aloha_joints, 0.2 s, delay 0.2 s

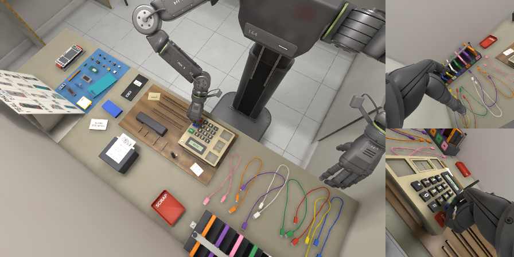R joints 75 41 -125 120 10 -59 100, 409 -106 872, 0 0 -100, 96 28 0, 0, tips 13 34 90, 17 42 91, 6 37 54, -8 35 48, -18 35 44. L joints 128 89 -108 131 79 -77 43, 425 332 1207, 0 0 -100, -100 0 0, 81, tips 13 10 103, 18 -89 104, 3 -90 105, -11 -90 102, -24 -88 86. Torso joints 830. Base. Camera 711 111 1738, -28 -23 -93, -58 81 -3
[2.233, 1.550, -1.877, 2.282, 1.379, -1.353, 0.753, 1.00, 0.013, 0.010, 0.103, 0.018, -0.089, 0.104, 0.003, -0.090, 0.105, -0.011, -0.090, 0.102, -0.024, -0.088, 0.086, 1.308, 0.708, -2.175, 2.095, 0.179, -1.028, 1.740, 0.00, 0.013, 0.034, 0.090, 0.017, 0.042, 0.091, 0.006, 0.037, 0.054, -0.008, 0.035, 0.048, -0.018, 0.035, 0.044, 0.830, 0.000, 0.000, 0.000]

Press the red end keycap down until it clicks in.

[2.229, 1.543, -1.880, 2.275, 1.376, -1.347, 0.754, 1.00, 0.013, 0.010, 0.103, 0.018, -0.089, 0.104, 0.003, -0.090, 0.105, -0.011, -0.090, 0.102, -0.024, -0.088, 0.086, 1.240, 0.695, -2.177, 2.057, 0.116, -1.027, 1.764, 0.00, 0.015, 0.037, 0.088, 0.017, 0.038, 0.089, 0.006, 0.037, 0.055, -0.009, 0.036, 0.048, -0.018, 0.035, 0.044, 0.830, 0.000, 0.000, 0.000]
